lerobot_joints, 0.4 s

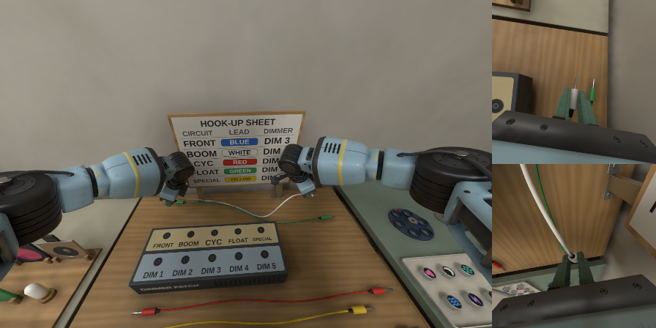R joints 109 29 -108 80 72 -91 -43, 577 -279 130, 10 -47 -88, 99 12 5, 15. L joints 106 22 -109 68 73 -85 -49, 611 255 99, 12 43 -90, 98 -17 6, 15. Torso joints 467. Base. Camera 161 -7 600, 80 -7 -60, -8 -100 0
{"right_j1.pos": 109.5, "right_j2.pos": 28.9, "right_j3.pos": -108.2, "right_j4.pos": 80.1, "right_j5.pos": 71.9, "right_j6.pos": -91.4, "right_j7.pos": -42.6, "right_grip.pos": 13, "left_j1.pos": 106.4, "left_j2.pos": 22.3, "left_j3.pos": -109.3, "left_j4.pos": 68.2, "left_j5.pos": 72.8, "left_j6.pos": -84.5, "left_j7.pos": -48.7, "left_grip.pos": 13, "t1.pos": 467.3, "forward.pos": 0.0, "left.pos": 0.0, "turn_left.pos": 0.0}

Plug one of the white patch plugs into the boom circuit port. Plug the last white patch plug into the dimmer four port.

{"right_j1.pos": 110.7, "right_j2.pos": 33.4, "right_j3.pos": -100.9, "right_j4.pos": 90.8, "right_j5.pos": 81.8, "right_j6.pos": -89.2, "right_j7.pos": -33.0, "right_grip.pos": 0, "left_j1.pos": 107.8, "left_j2.pos": 28.0, "left_j3.pos": -101.0, "left_j4.pos": 69.6, "left_j5.pos": 82.9, "left_j6.pos": -84.7, "left_j7.pos": -49.0, "left_grip.pos": 0, "t1.pos": 466.0, "forward.pos": -0.1, "left.pos": 0.0, "turn_left.pos": 0.0}
